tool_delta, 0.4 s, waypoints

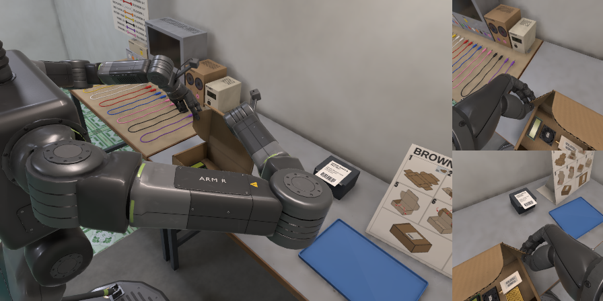R 124 568 709, -19 84 51, 95 29 -12, 0, tips 14 37 124, 24 48 124, 6 50 124, -10 43 56, -22 41 51. L -72 568 922, 48 84 -25, 2 -29 -96, 0, tips 15 -39 124, 27 -50 124, 6 -51 124, -11 -43 56, -22 -42 51. Base. Camera 1555, 3 61 79, 100 -6 0

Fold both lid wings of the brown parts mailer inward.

R502483510494512531500t508537479i494485492m498480488r500500500l501500501 L502518510506512469500t506462478i492513493m498521487r500500500l500500500 B500500500
